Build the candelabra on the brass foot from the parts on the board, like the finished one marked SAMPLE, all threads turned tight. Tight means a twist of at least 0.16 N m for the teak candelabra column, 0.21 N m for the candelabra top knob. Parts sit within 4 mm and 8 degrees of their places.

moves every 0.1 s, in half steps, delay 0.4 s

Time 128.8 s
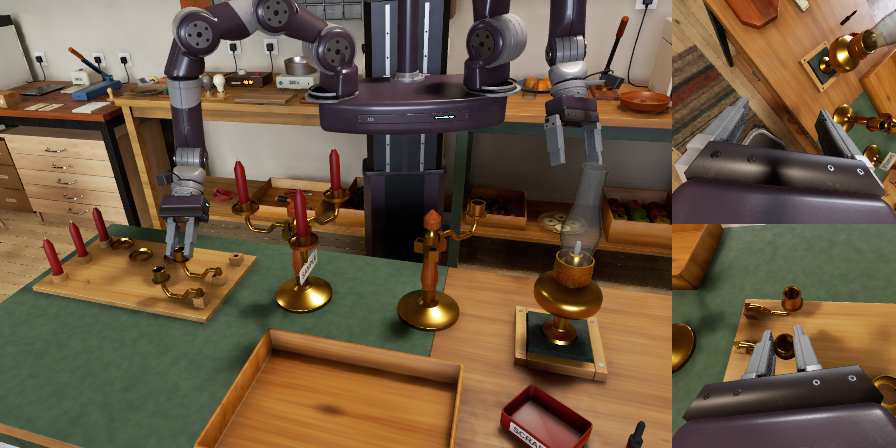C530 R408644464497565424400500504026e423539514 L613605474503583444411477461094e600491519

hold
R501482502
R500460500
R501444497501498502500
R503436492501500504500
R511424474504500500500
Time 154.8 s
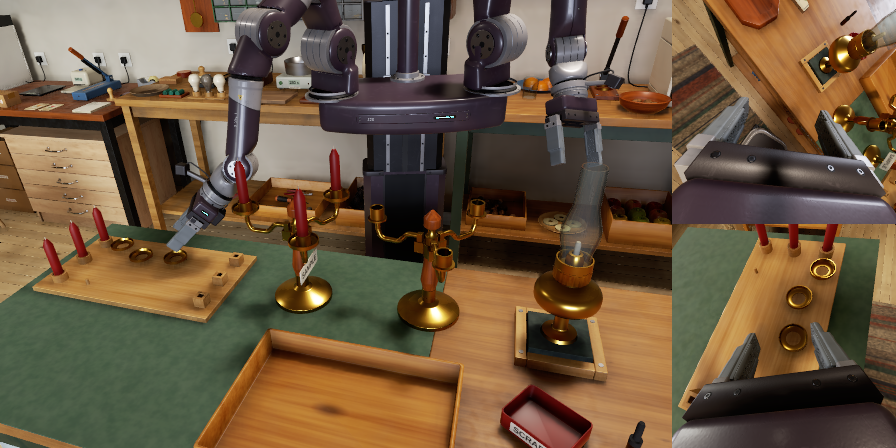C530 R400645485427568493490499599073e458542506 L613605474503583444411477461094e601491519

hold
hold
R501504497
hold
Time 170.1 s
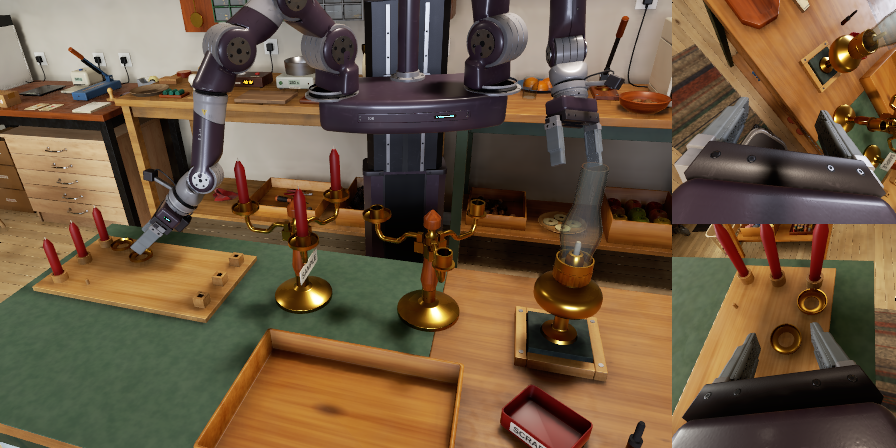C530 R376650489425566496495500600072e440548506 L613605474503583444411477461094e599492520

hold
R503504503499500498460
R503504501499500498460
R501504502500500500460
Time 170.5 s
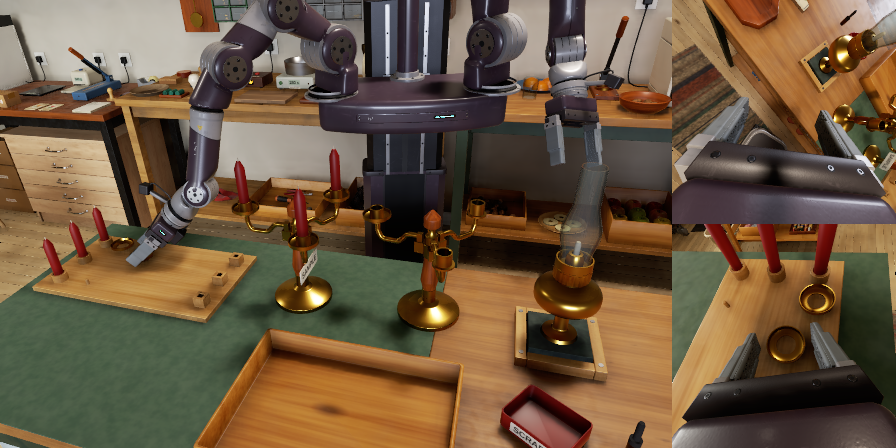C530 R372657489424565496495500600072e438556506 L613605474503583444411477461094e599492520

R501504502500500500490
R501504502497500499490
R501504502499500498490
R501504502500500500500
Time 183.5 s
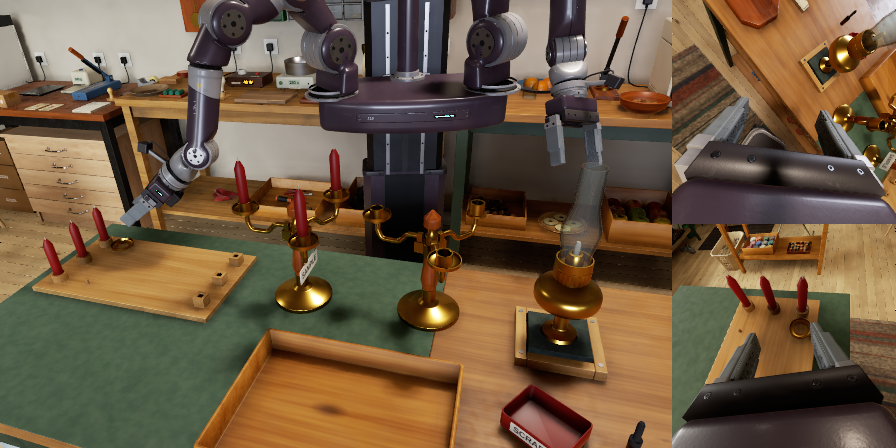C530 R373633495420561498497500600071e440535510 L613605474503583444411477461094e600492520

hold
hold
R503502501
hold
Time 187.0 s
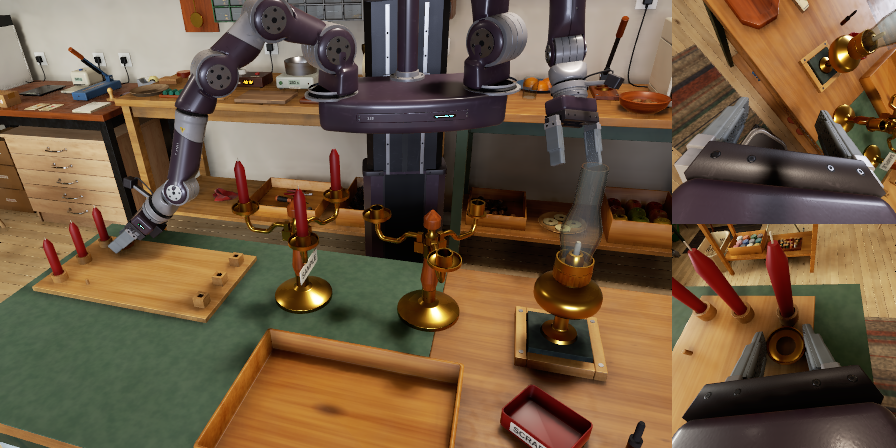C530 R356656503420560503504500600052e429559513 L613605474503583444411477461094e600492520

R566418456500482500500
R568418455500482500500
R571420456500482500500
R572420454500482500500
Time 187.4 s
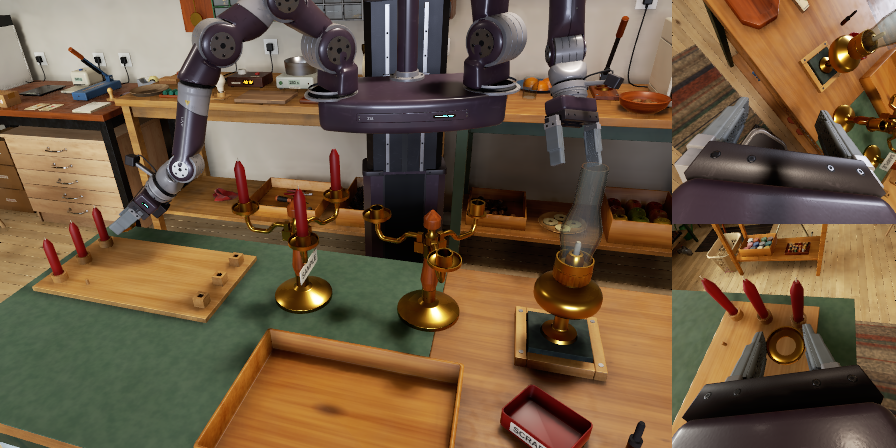C530 R362642499420560499498500600052e435542512 L613605474503583444411477461094e600492520

R574424453500482500500
R576424452500482500500
R576424452501482502500
R576426452500482500500
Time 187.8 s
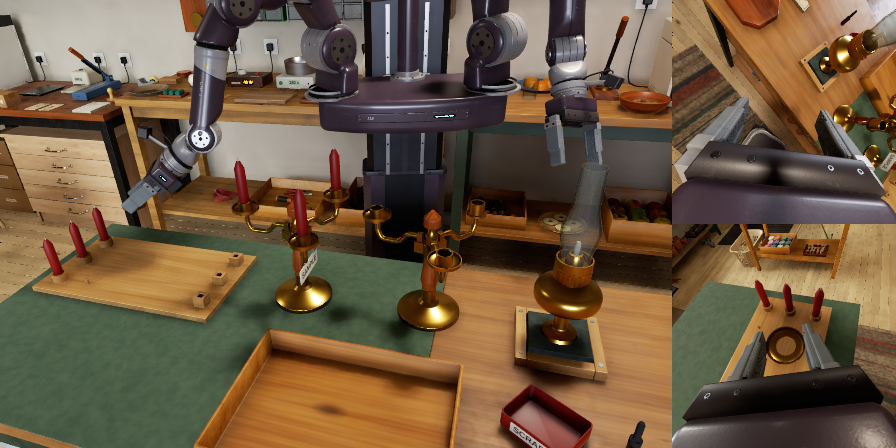C530 R376624489421560488485500599052e447524511 L613605474503583444411477461094e599492520

R578428452500480500500
R579428451498480501500
R582432452498480501500
R586434450500480500500
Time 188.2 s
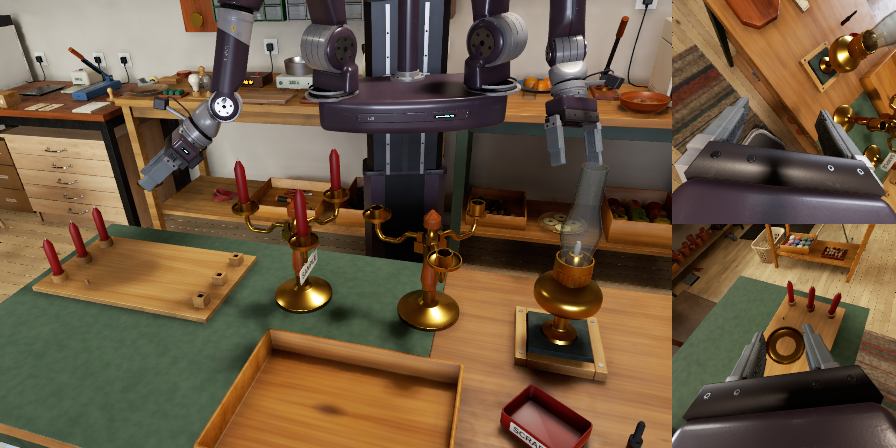C530 R393607479423560478472499596052e461509513 L613605474503583444411477461094e599492520

R591440453500480500500
R596448455500478500500
R601456457500476500500
R603466461499478498500
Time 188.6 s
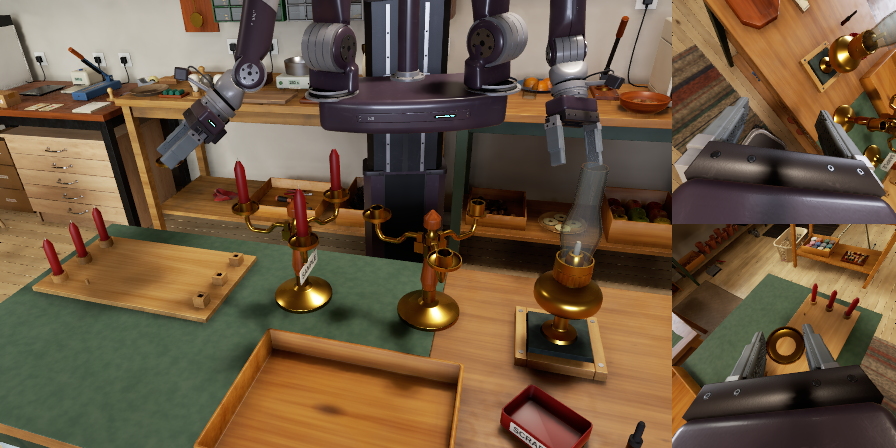C530 R409591469426559467459499591052e474497518 L613605474503583444411477461094e599492520

R602476465499478498500
R600484470500478500500
R591490474500480500500
R584496477500482500500
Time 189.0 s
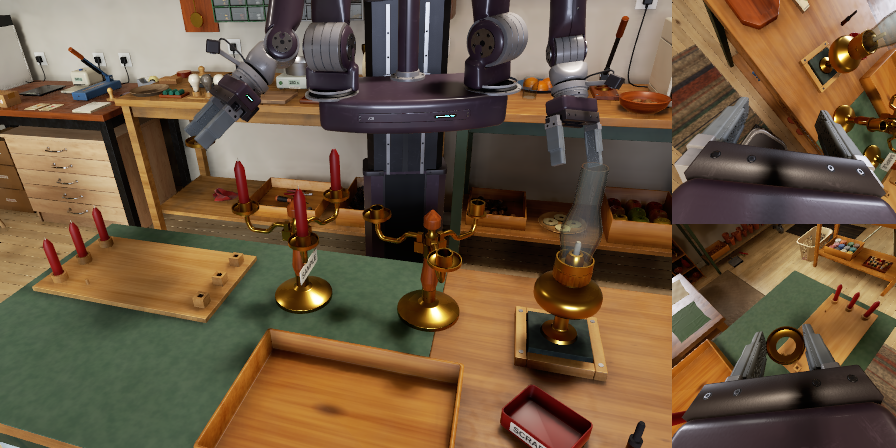C530 R432577459432558455444498583052e484489524 L613605474503583444411477461094e599492520

R594498477499480498500
R609502476499478498500
R616506477500476500500
R618510476500476500500
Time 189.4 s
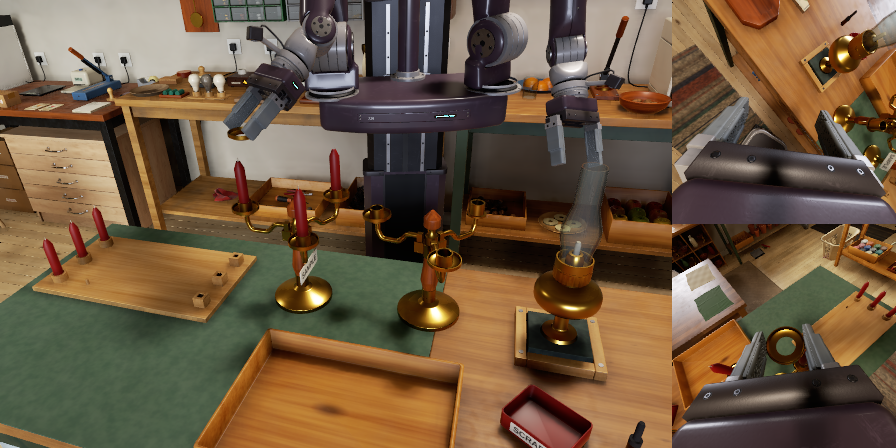C530 R453573452439558446432498573052e490486526 L613605474503583444411477461094e599492520

R618514478499476498500
R617516479501476497500
R609518482502476499500
R600520486500478500500
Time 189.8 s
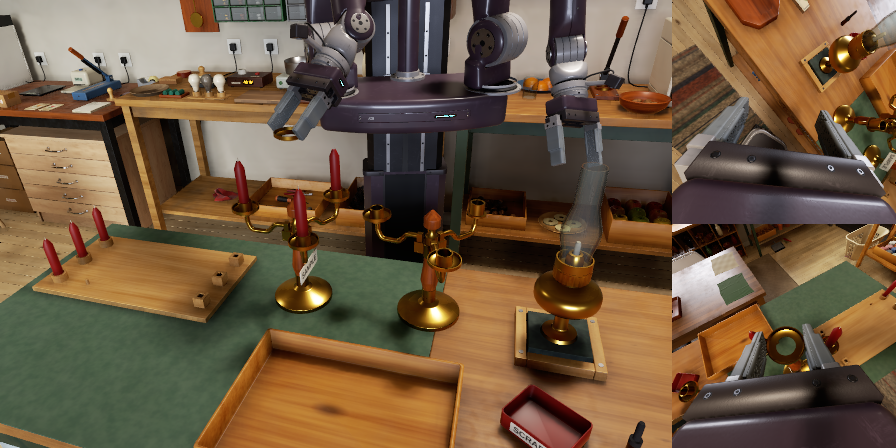C530 R475573447448558437422497562052e495486525 L613605474503583444411477461094e599492520

R592520489499480498500
R589522490499482498500
R597526493500478500500
R608532495500476500500
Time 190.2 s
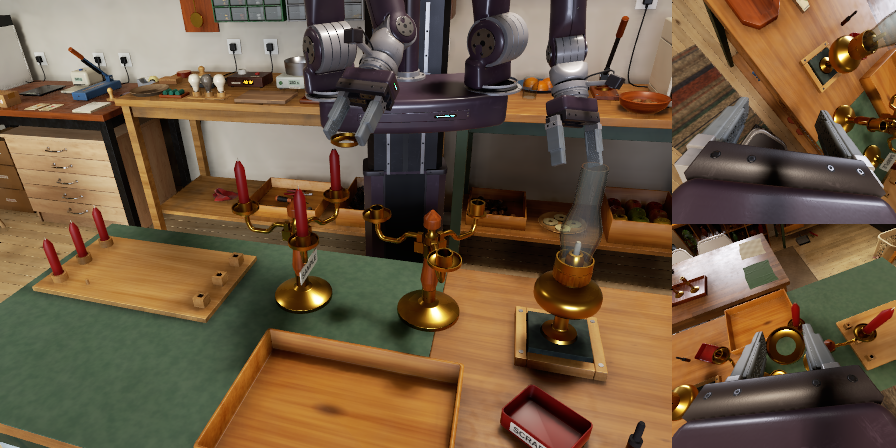C530 R500576443459558430413497549052e503488520 L613605474503583444411477461094e599492520

R612536500499474498500
R613542506499472498500
R609548519500472500500
R600554529500472500500
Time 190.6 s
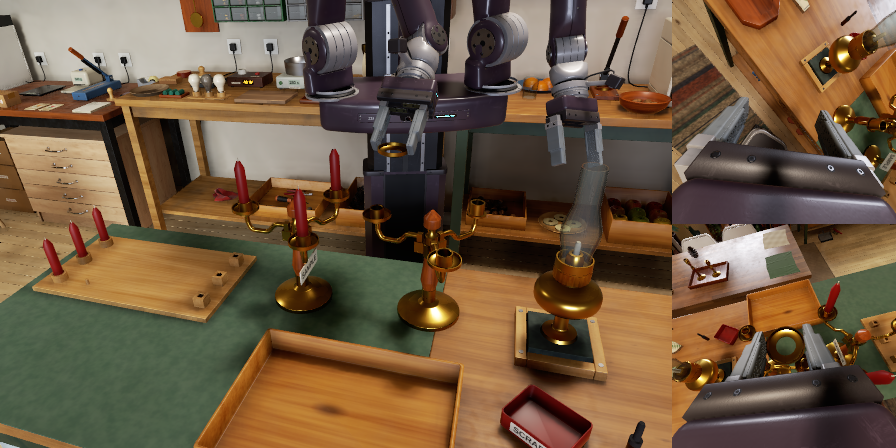C530 R517580441467558426408497538052e512492516 L613605474503583444411477461094e599492520

R584560531499476498500
R565562528501480497500
R537558517502488499500
R514548507500494500500
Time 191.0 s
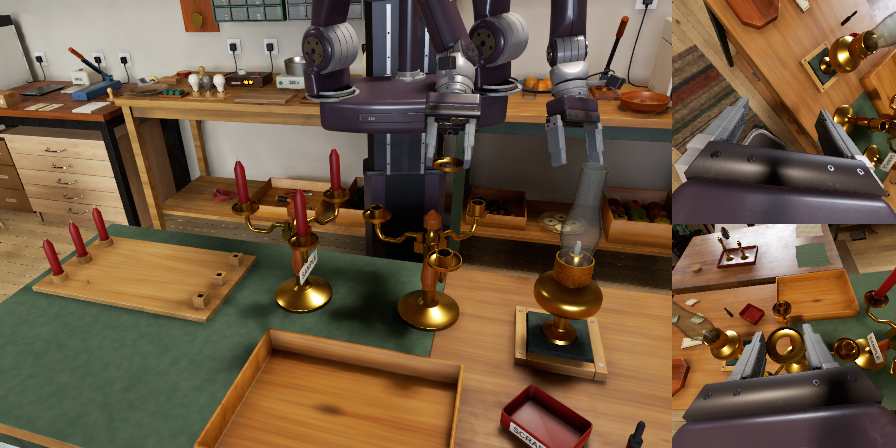C530 R544589442483558420402496518052e524499514 L613605474503583444411477461094e599492520

R503528501
hold
hold
hold
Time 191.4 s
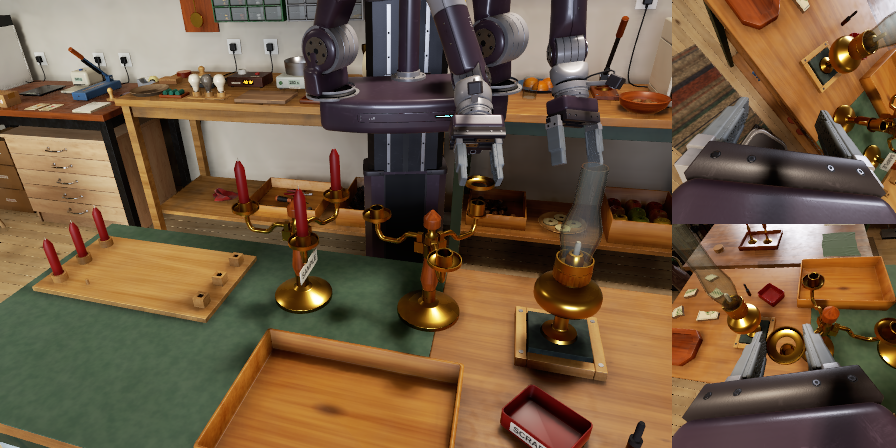C530 R558602447494558419400496505052e533509513 L613605474503583444411477461094e599492520

hold
hold
R496502501
Re521478483
R496500501
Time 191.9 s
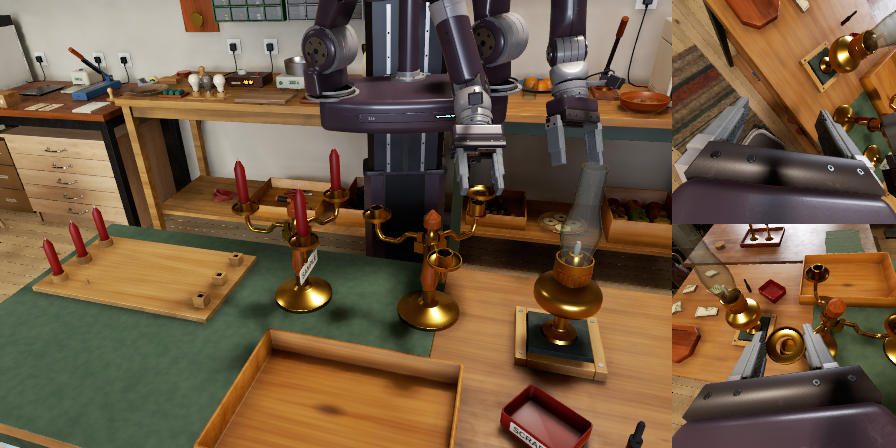C530 R558605447495558419400496503052e534511513 L613605474503583444411477461094e599492520

hold
hold
R498502501
R497506499
R495510498
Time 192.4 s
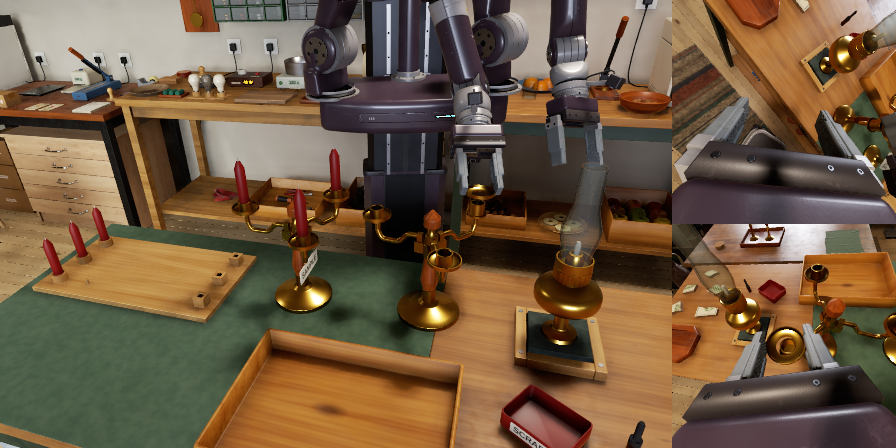C530 R558605447495558419400496503052e534511513 L613605474503583444411477461094e599492520

R494510496
R494510496
R495510498499500498500
R497510499
R497508499
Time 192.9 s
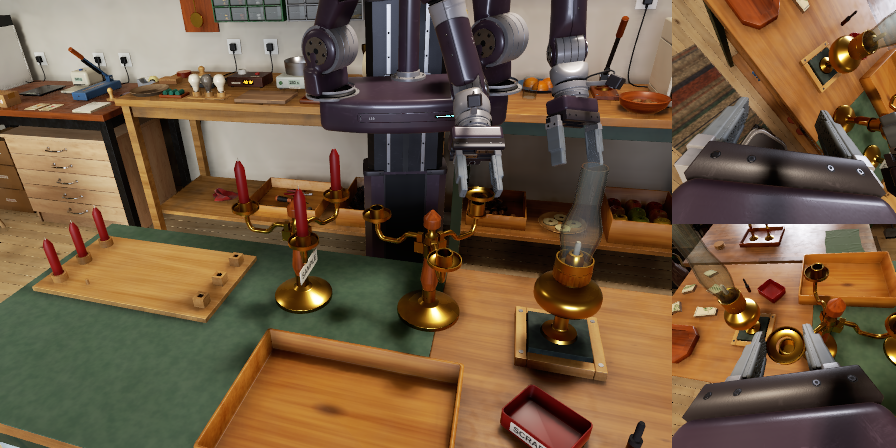C530 R557606447495558419400496503052e534512512 L613605474503583444411477461094e600492520

R498508501
R496510501
R496512501
R496514500
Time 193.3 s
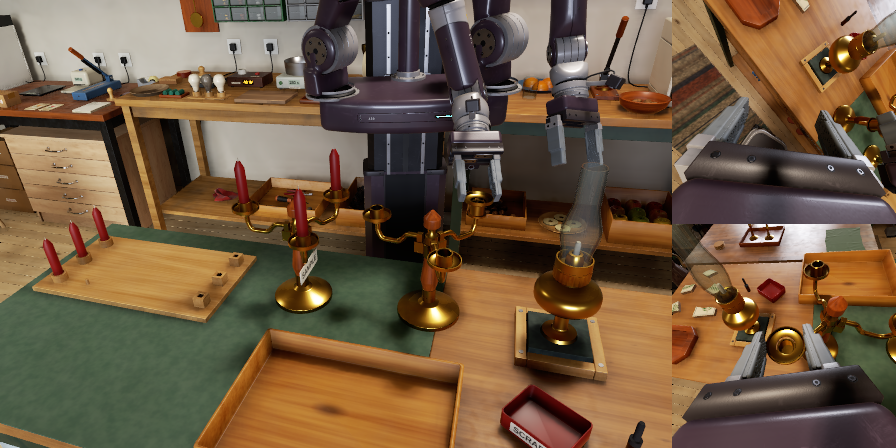C530 R557608446495558419400497504052e535513511 L613605474503583444411477461094e599492520

R497514499
R498512501
R498512501
R496512501
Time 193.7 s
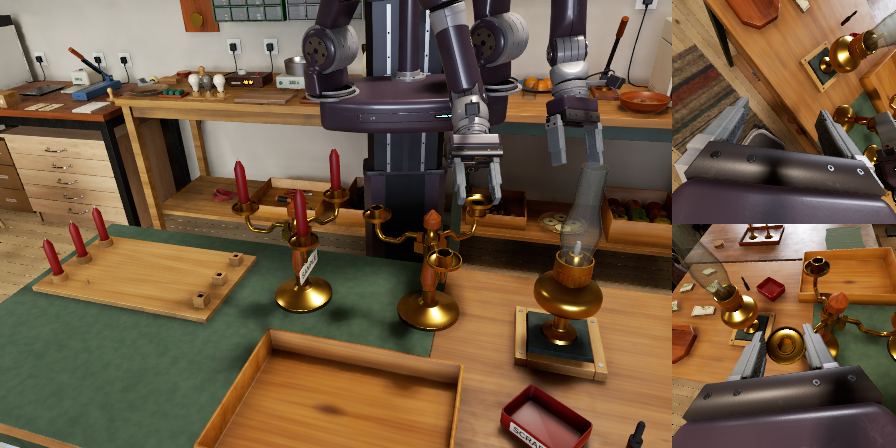C530 R557610446495558419400496504052e535514511 L613605474503583444411477461094e600492520

R496512501
R496510501
R498508501
hold
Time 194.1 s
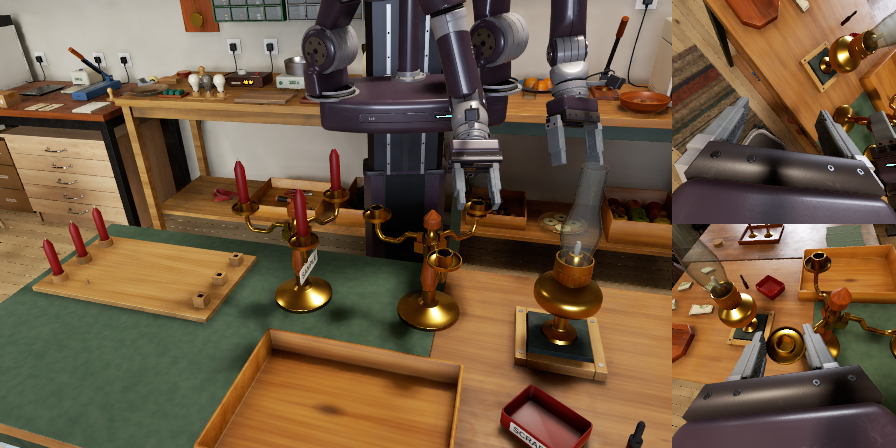C530 R557612446495558419400496504052e536516510 L613605474503583444411477461094e599492520

hold
hold
hold
R498504501502500499514
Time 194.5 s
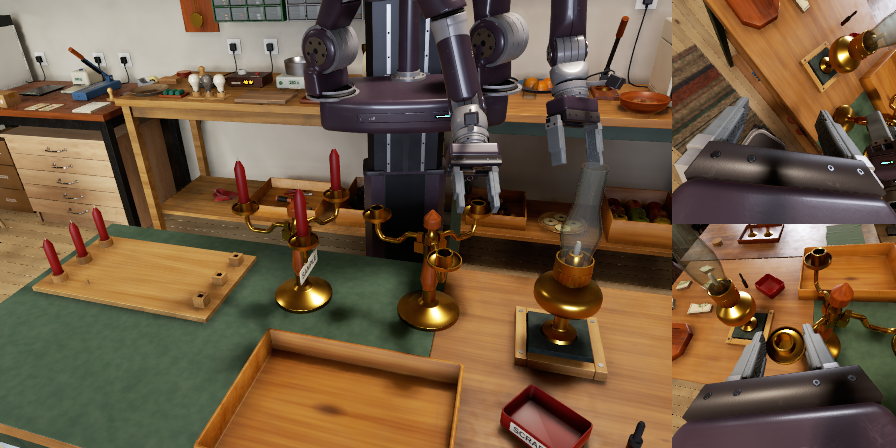C530 R557614446495558419400496504052e537518510 L613605474503583444411477461094e599492520

hold
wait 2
R497486503
R496462510
R479444506500504500500
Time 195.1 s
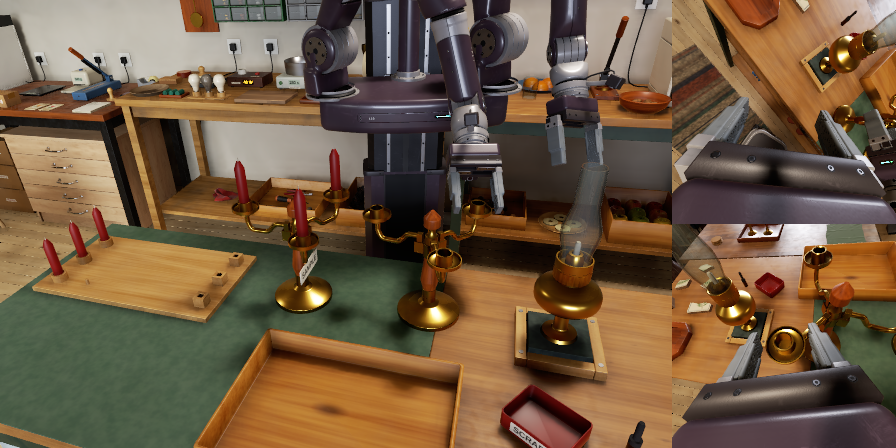C530 R557614446495559419400497503066e537518510 L613605474503583444411477461094e599492520

R451436490498512501500
R424438472498518501500
R405446463498520501500
R394452461498522501497
R388458468498524501500
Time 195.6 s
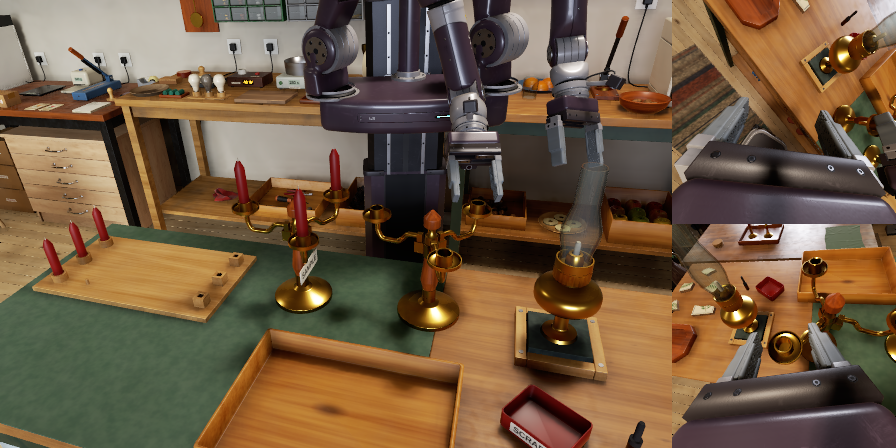C530 R555607447495559419400497504066e533512512 L613605474503583444411477461094e600492520

R383460478498524501497
R383464489498524501500
R384468495498524501497
R385472499499522503500
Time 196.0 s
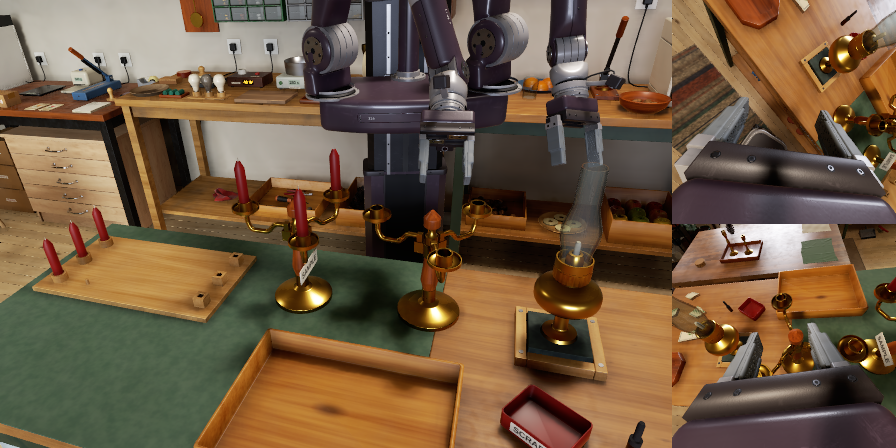C530 R537594440484558420402497518063e522502511 L613605474502583444411477461094e600492520

R393474502499520503496
R403478507498520501500
R405482510498520501497
R393484513499522503500e463480510
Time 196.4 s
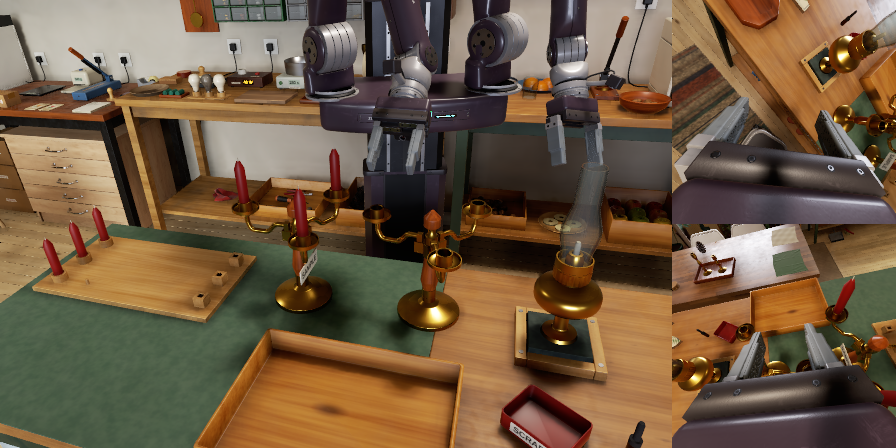C530 R516587437472558423405497532057e510495512 L613605474502583444411477461094e600492520

R383484515499522503497
R376488520498524501500
R375494527500526500500
R378498530500526500500
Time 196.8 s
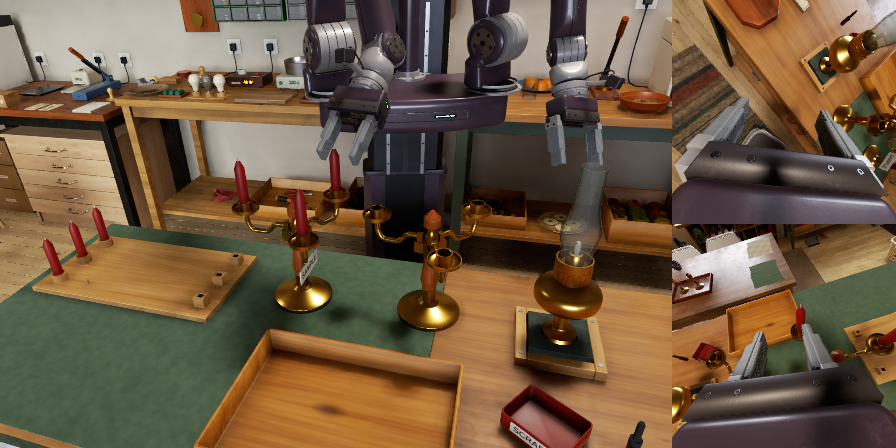C530 R491581437460557428411497546050e501492515 L613605474503583444411477461094e600492520

R383502532499524503500
R395508534499522503500
R406512534499522503497
R412514533498520501500
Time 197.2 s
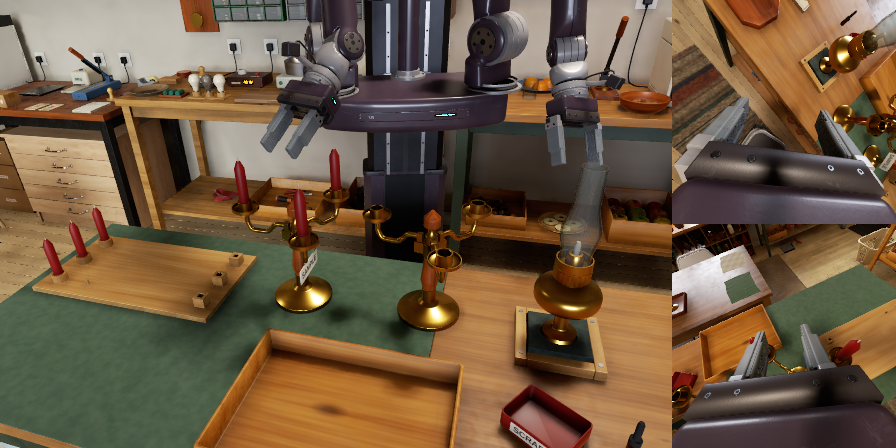C530 R466578441449557435420498560047e492489518 L613605474503583444411477461094e600491520

R410520538498520501500
R401528544499522503500
R396536548501524502500
R396544553500526500500
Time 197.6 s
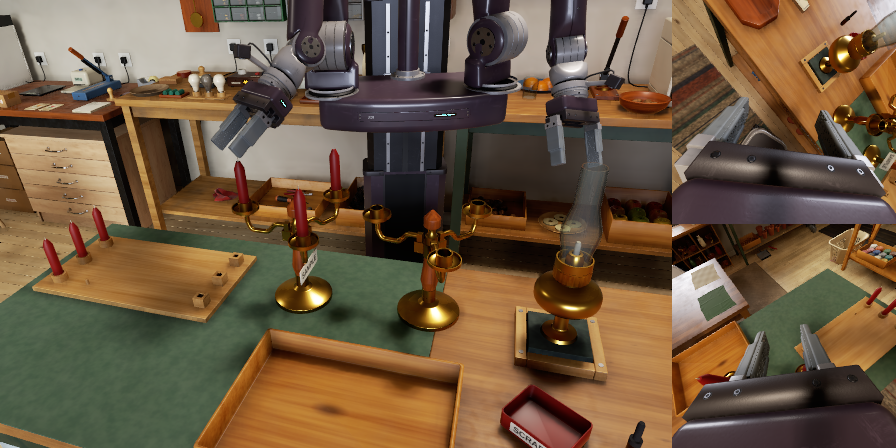C530 R443579448439556444431498572044e486490519 L613605474503583444411477461094e600491520

R399550556498526501500
R405556558499524503500
R415558558499522503500
R427556553498520501500
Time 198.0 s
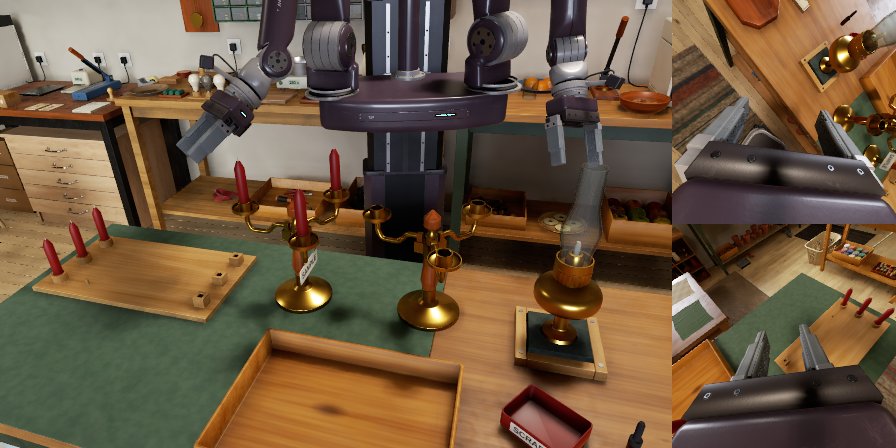C530 R423585457431556454443498582044e478495516 L613605474503583444411477461094e600491520

R434554550500520500500
R436556550501518502500
R432562551501518502500
R427566555498520501500
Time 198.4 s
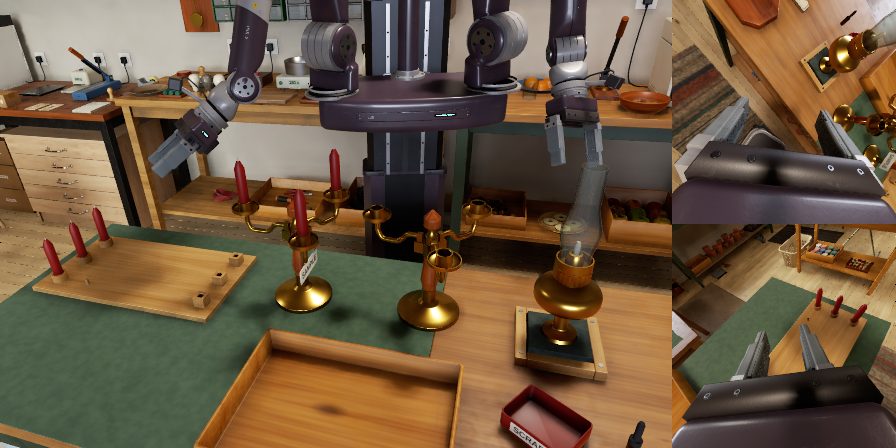C530 R403596468424556465458499591044e467503513 L613605474503583444411477461094e600491520

R423570561498522501500
R422572564500522500500
R423572561500522500500
R425572560499522503500e429564501 Le495496504
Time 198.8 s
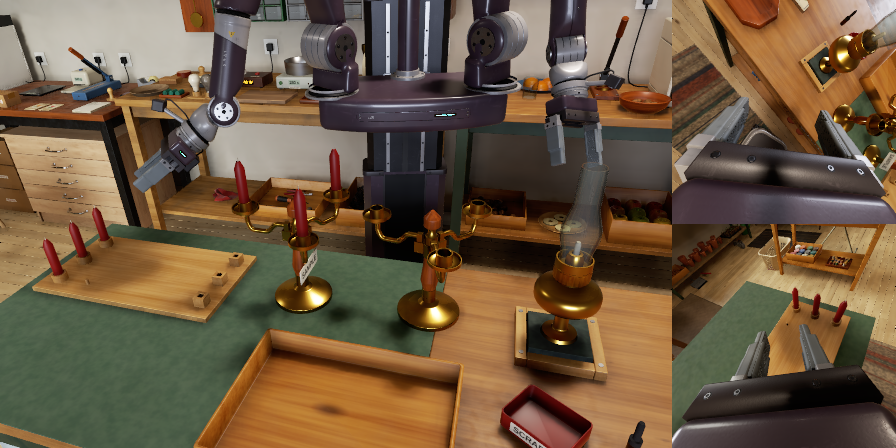C530 R388608478420555476470499595044e455514511 L613605474503583444411477461094e600491520

R427570560499522503500
R433570557500520500500
R442560549500516500500
R459544538500512500500
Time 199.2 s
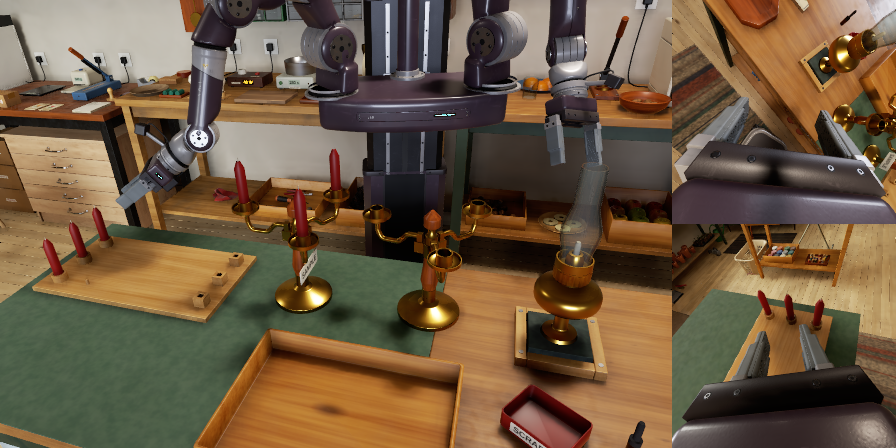C530 R371623491418556488486499599044e442528512 L613605474503583444411477461094e600491520

R477526524500508500500
R491510510
hold
hold
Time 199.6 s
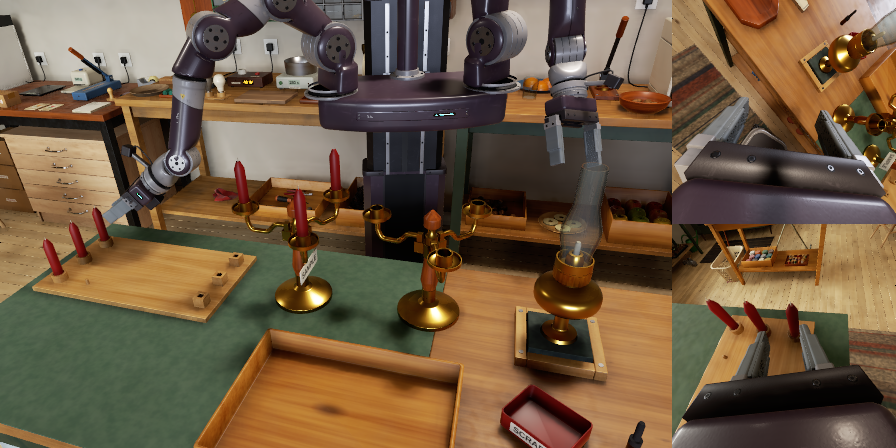C530 R356637502417555500500500600044e430543514 L613605474503583444411477461094e600491520

hold
hold
hold
hold
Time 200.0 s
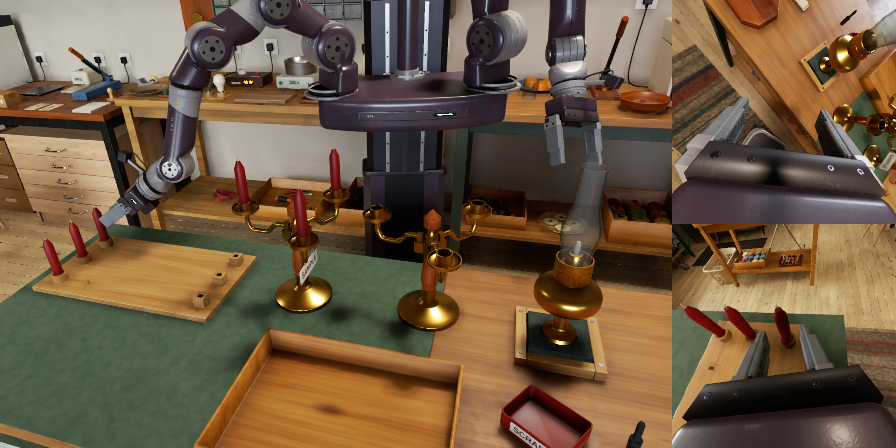C530 R353641505417555503503500600044e428547515 L613605474503583444411477461094e600491520

R504500500
hold
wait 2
R481516501499502503500
R460528501
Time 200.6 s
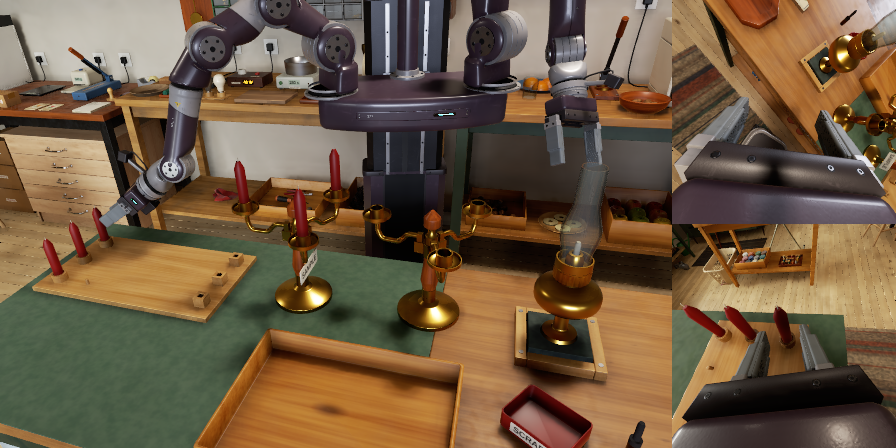C530 R353641505417555503503500600044e428547515 L613605474503583444411477461094e600491520

R456530503
R460528501
R466524501
R473520502
R486510502
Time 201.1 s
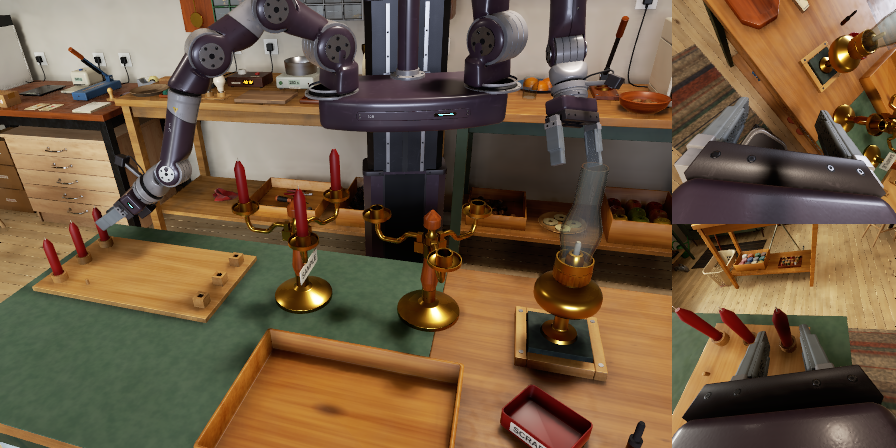C530 R349644505416554503504500600044e427551515 L613605474503583444411477461094e600491520

R496504501
hold
hold
hold
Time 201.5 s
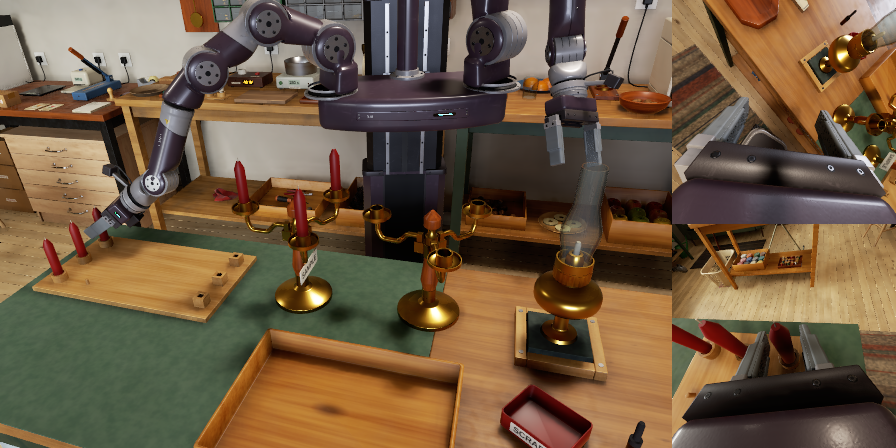C530 R341649505416555504504500600044e424559516 L613605474503583444411477461094e600491520

R503500501501500502460
R503500501501500502460
R502500499500500500465
hold
hold
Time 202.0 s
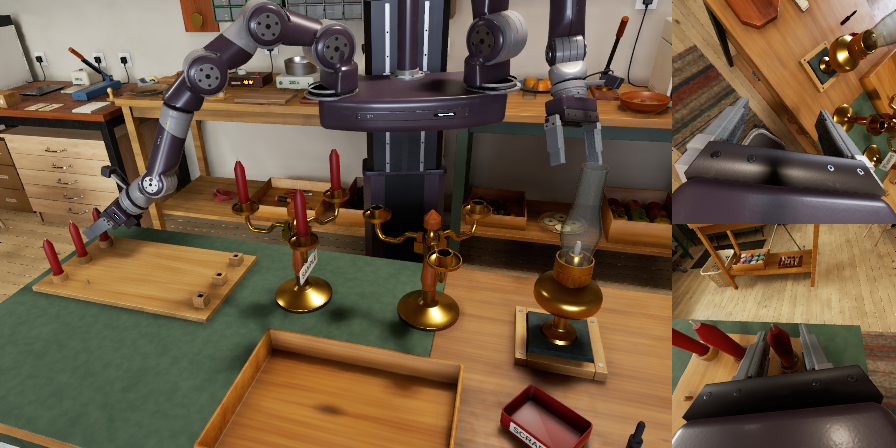C530 R340649506416554503504500600044e424560516 L613605474503583444411477461094e600491520

hold
R501480502
R504456499
R513440490500496500500
R527434481500492500500
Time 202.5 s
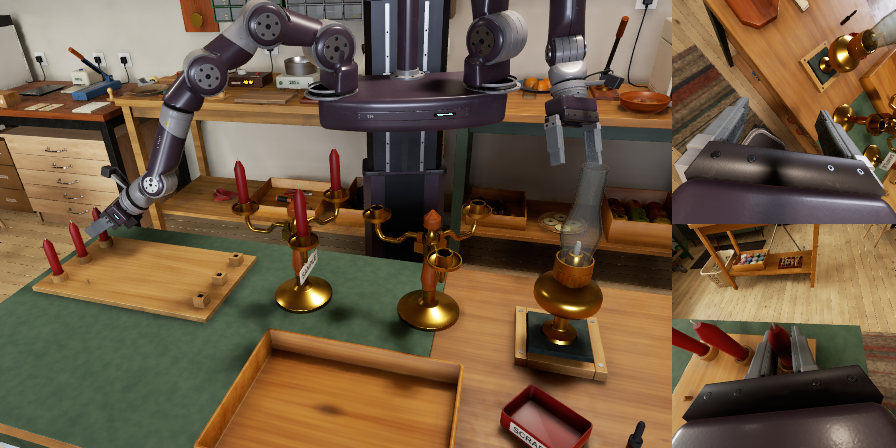C530 R340649506416554504504500600023e424560516 L613605474503583444411477461094e600491520

R547428466500488500500
R562424451500484500500
R572426443502482499500
R577428439501480497500
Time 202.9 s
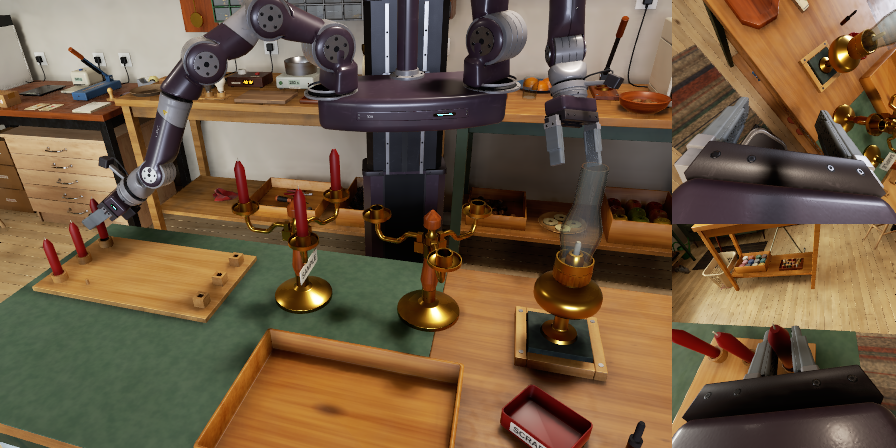C530 R341642505416554502503500600023e425552516 L613605474503583444411477461094e600491520

R579434438499480498500
R579438440500480500500
R581440439500480500500
R579444440500482500500
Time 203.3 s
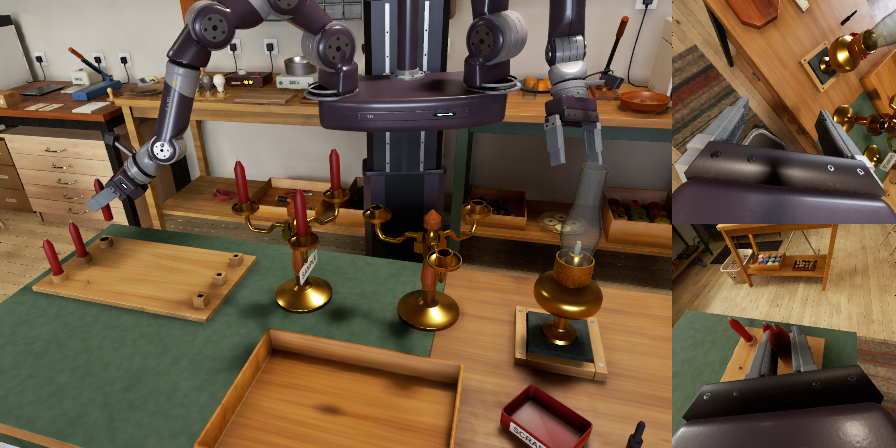C530 R354625495416554493492500600023e433534513 L613605474503583444411477461094e600492520

R571452446500484500500
R565460452501484497500
R567458452501484497500
R575454446500482500500
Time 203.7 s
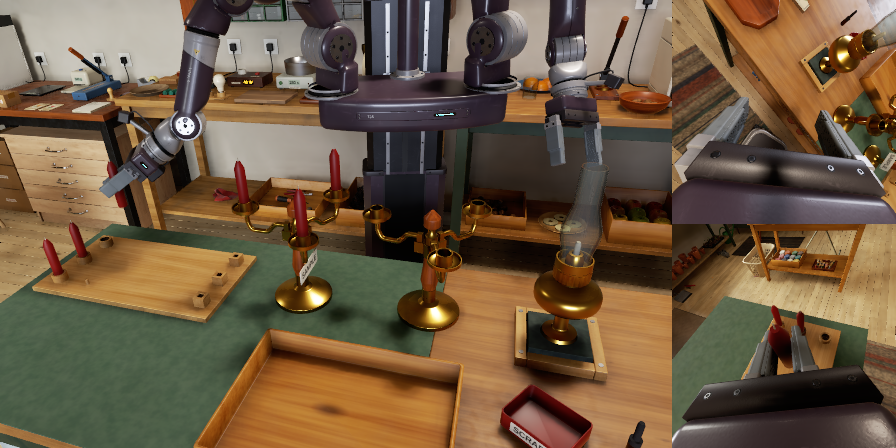C530 R371611482418554481477499597023e445519511 L613605474503583444411477461094e600491520

R585450442500480500500
R591448442499480498500
R594448445499480498500
R595448447500478500500
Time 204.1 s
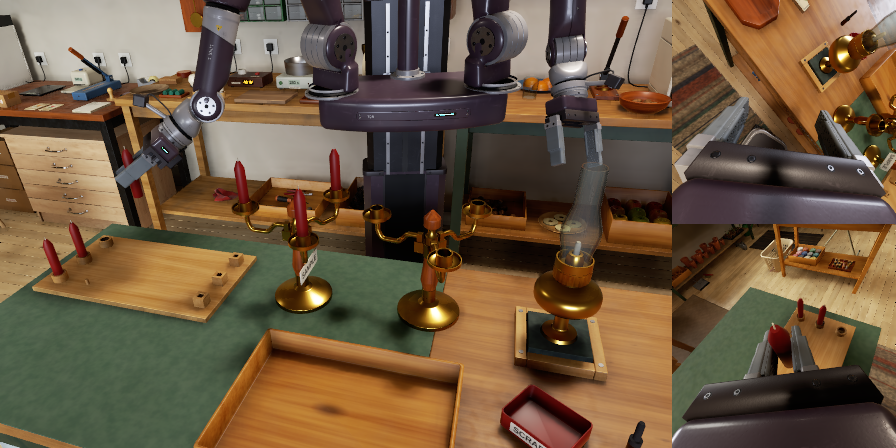C530 R384602473421555474468499595023e456509509 L613605474503583444411477461094e600491520

R588454452502478499500
R581460459501482497500
R576466465499484498500
R577470467499482498500
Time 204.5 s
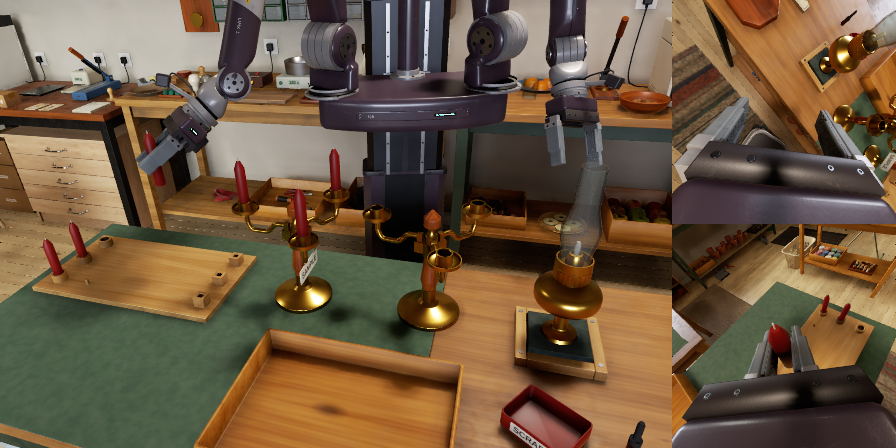C530 R404590459426555462453499588023e468500511 L613605474503583444411477461094e600491520

R589472464500480500500
R603474461500478500500
R612484463501476497500
R616494466501476497500
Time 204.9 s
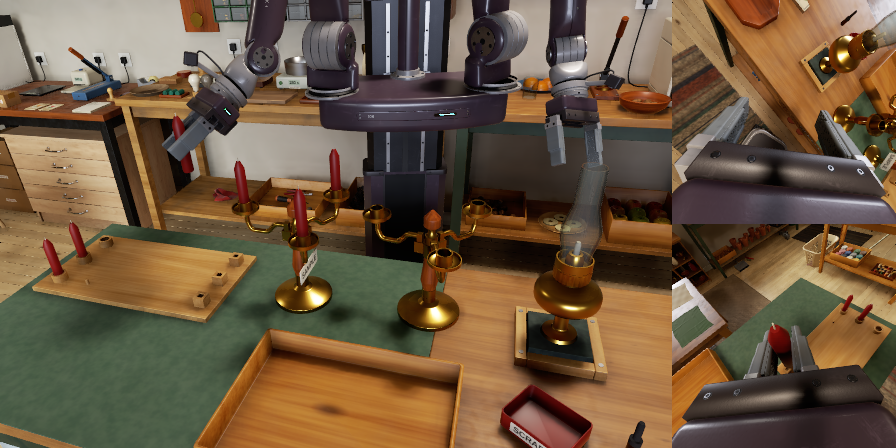C530 R422580450432556452442498581023e478493514 L613605474503583444411477461094e600491520

R611502470499478498500
R606510475499480498500
R595514479501482497500
R585518481502482499500
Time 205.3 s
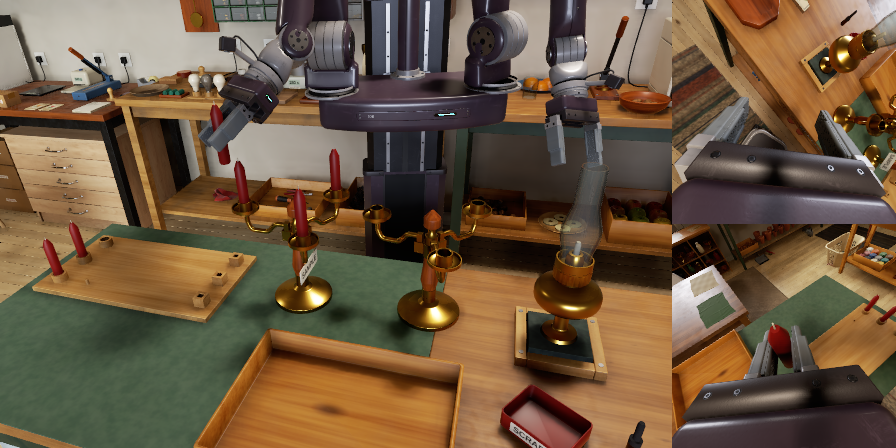C530 R443575442440556443430498571023e486489517 L613605474503583444411477461094e600491520

R593524480502482499500
R605528477499480498500
R612534472499478498500
R610540469501478497500
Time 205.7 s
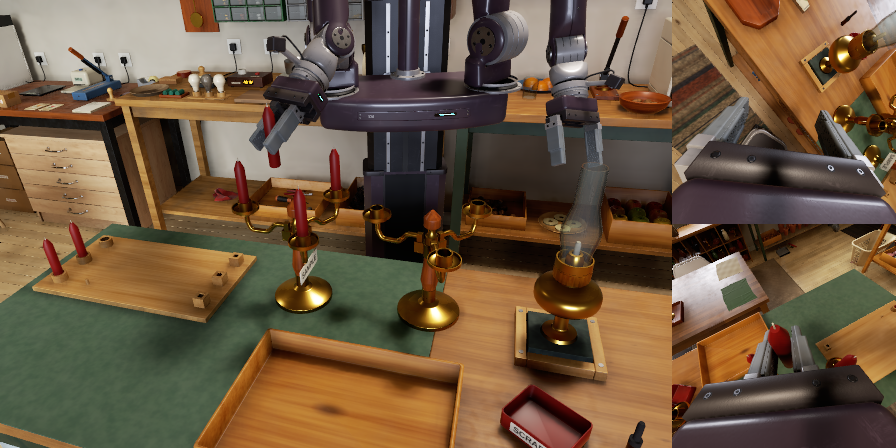C530 R466576437449556435421498561023e492489516 L613605474503583444411477461094e600491520

R608546463501480497500
R605550460499480498500
R598552459499480498500
R586550461501482497500
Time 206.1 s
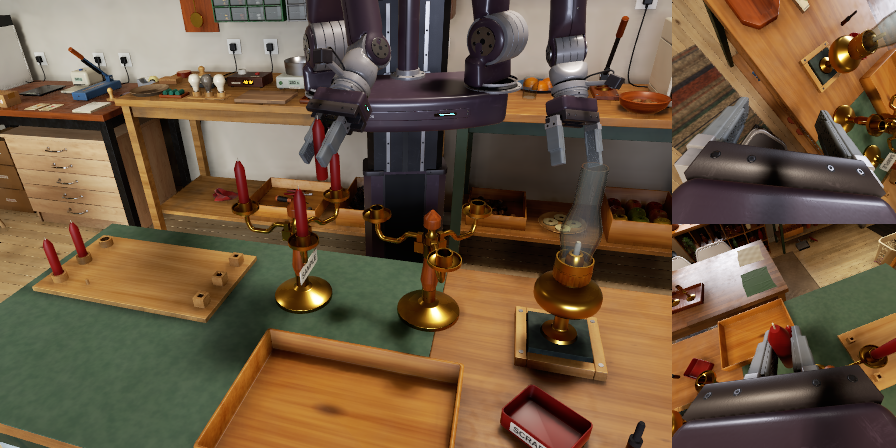C530 R487581431458556429413498549023e500492510 L613605474503583444411477461094e600491520

R567542469502484499500
R547530479500488500500
R524514490
hold
